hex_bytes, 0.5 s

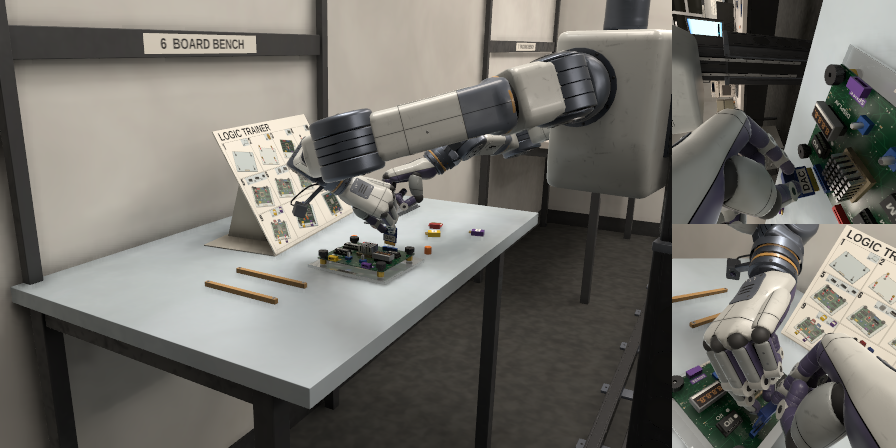R 115 335 1269, -26 94 -24, -95 -21 21, 0, tips 21 45 80, 17 48 124, 6 44 74, -10 40 66, -23 39 60. L 105 359 1250, 42 74 53, -80 2 61, 2, tips 14 -33 125, 16 -56 126, 6 -45 62, -10 -43 56, -22 -42 51. Base. Camera 433, 0 27 96, 100 0 0

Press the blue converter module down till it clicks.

7CA7D285983080B7BAFFF8008008008008008008008008008008008008008008008277F48497BD80A74FFF3800800800800800800800800800800800800800800800800800800
